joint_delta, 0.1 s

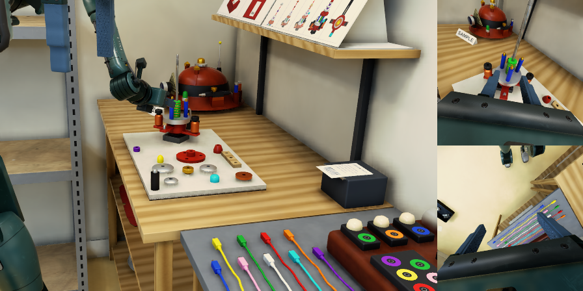R joints 116 46 -93 114 -67 97 -111, 381 -169 1176, 0 0 -100, 0 100 0, 110. L joints 19 95 -82 114 -1 -81 -30, 228 647 910, 23 89 -39, 97 -25 0, 44. Torso joints 467. Base. Camera 659 -739 1273, -18 93 -32, 98 20 4

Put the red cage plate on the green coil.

R500499500499500500500500 L520475527523576477462500 B500500500
